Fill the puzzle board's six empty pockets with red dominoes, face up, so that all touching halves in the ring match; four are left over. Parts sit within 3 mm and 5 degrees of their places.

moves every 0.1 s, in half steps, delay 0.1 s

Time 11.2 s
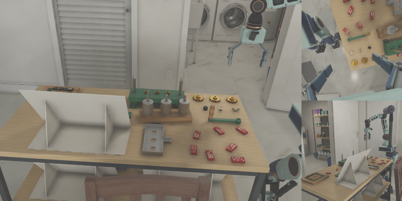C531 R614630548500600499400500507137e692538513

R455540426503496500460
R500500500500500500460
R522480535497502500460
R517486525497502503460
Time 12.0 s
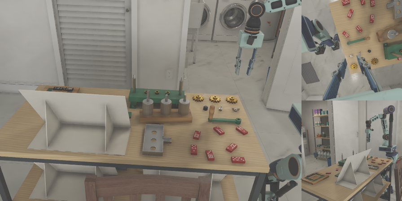C531 R611633543500600499400500506040e691538514

hold
Re504500510
hold
R500500503
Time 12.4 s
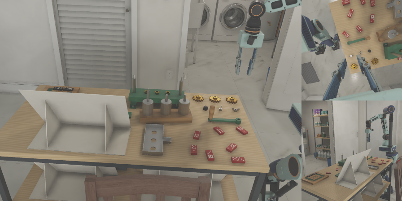C531 R612633543500600499400500506040e691538515

hold
hold
hold
B499499503
B497497512
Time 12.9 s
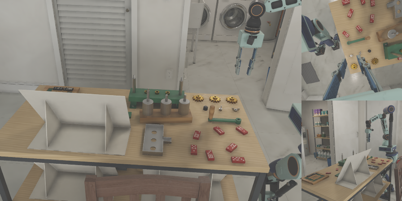C531 R612633543500600499400500506040e691538515

B493494526
B489491539
B486488551
B484485560
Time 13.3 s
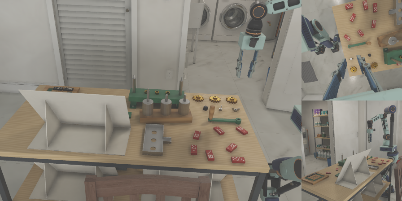C531 R610633533500600499400500499040e692538511

B482483568
B481482572
B481482575
B481482575
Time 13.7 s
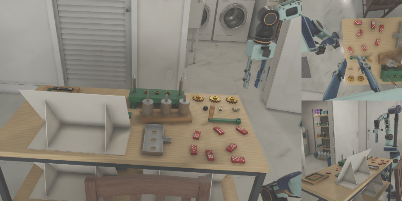C531 R611633506501600499402501480040e695538500

B481483571
B482484566
B485486557
B488488547
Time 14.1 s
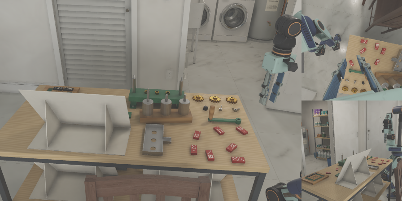C531 R618633476501600500409501459040e701538489

B491492535
B494495522
B497498509
hold
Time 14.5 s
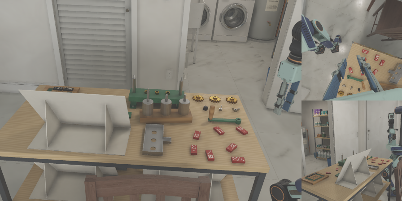C531 R624633461501600500414500449040e706538484

hold
hold
hold
R477518503501504501500
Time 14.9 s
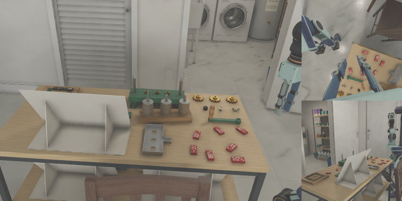C531 R624633461501600499414500449040e706538483

R451536505501510501500
R425556508500516500500
R411564508499520501500
R404572510499522501500
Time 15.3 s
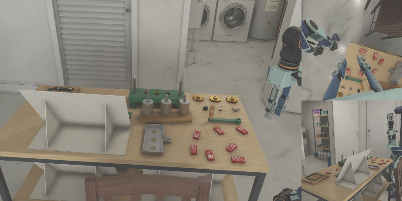C531 R615640462501600500411501455040e695542486

R404572510500522503500
R405572511501522501500
R404572510500522503500
R403572509500522503500
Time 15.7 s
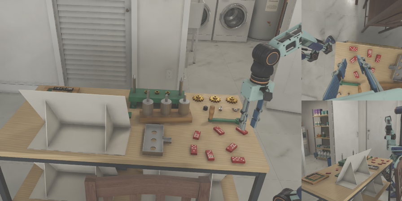C531 R595655465501600500405501470040e673554488

R405572511500522503500
R410578510500522503500
R420580508500520503500
R445576505500518503500
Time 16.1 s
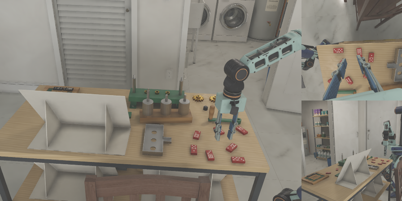C531 R575672467502600500401502486040e655573486

R469566503501512504500
R487536502500506506500
hold
hold
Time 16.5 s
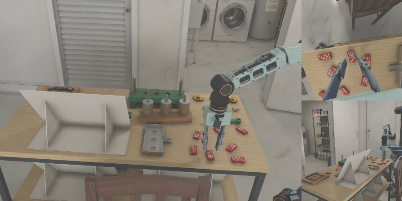C531 R567685468501600500400501496040e647585484

hold
R501518499
R503532500
R503534500
